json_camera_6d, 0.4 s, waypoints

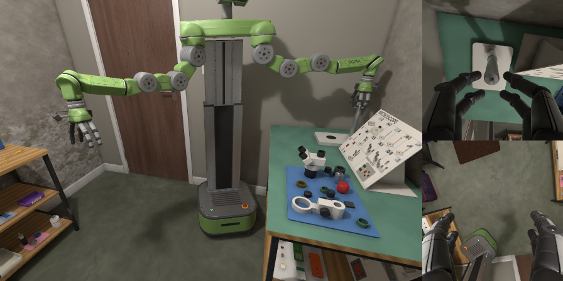R -550 6 861, 7 96 28, -86 -9 50, 126, tips 18 -74 147, 18 74 147, -18 74 147, -18 -74 147. L 906 -214 1217, -4 90 44, -19 42 -89, 36, tips 19 25 146, 18 -27 146, -18 -21 145, -18 21 145. Base. Camera 1348, -3 -91 -42
{"right": {"position": [-0.550, 0.006, 0.861], "rotation": [-0.500, 0.279, -0.820, -0.863, -0.087, 0.497], "gripper": 0.126, "thumb": [0.018, -0.074, 0.147], "index": [0.018, 0.074, 0.147], "middle": [-0.018, 0.074, 0.147], "ring": [-0.018, -0.074, 0.147]}, "left": {"position": [0.906, -0.214, 1.217], "rotation": [0.982, 0.116, -0.150, -0.185, 0.422, -0.888], "gripper": 0.036, "thumb": [0.019, 0.025, 0.146], "index": [0.018, -0.027, 0.146], "middle": [-0.018, -0.021, 0.145], "ring": [-0.018, 0.021, 0.145]}, "base": [0.000, 0.000, 0.000]}

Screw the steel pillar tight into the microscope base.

{"right": {"position": [-0.550, 0.006, 0.861], "rotation": [-0.501, 0.278, -0.820, -0.863, -0.087, 0.498], "gripper": 0.126, "thumb": [0.018, -0.074, 0.147], "index": [0.018, 0.074, 0.147], "middle": [-0.018, 0.074, 0.147], "ring": [-0.018, -0.074, 0.147]}, "left": {"position": [0.911, -0.208, 1.204], "rotation": [0.744, -0.237, 0.625, 0.668, 0.296, -0.683], "gripper": 0.036, "thumb": [0.019, 0.026, 0.146], "index": [0.018, -0.027, 0.147], "middle": [-0.018, -0.026, 0.146], "ring": [-0.018, 0.026, 0.146]}, "base": [0.000, 0.000, 0.000]}
